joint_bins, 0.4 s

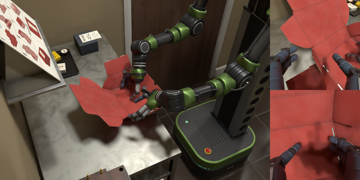R joints -11 13 85 34 -70 87, 633 -68 882, 44 -5 -90, 1 -100 6, 72, tips 0 -45 145, 12 44 146, -12 44 147. L joints 5 19 82 55 -93 36, 684 118 969, 66 -38 -65, -58 -81 -10, 88, tips 0 54 145, 12 -52 147, -12 -52 147. Torso joints 691. Base. Camera 1041 884 2013, -29 -61 -74, -90 43 0

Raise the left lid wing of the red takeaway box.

128 128 129 128 128 128 146 128 128 128 128 128 128 128 128 128 125 161 50 115 122 80 179 128 128 128 128 128 128 128 128 128 128 128 128 128
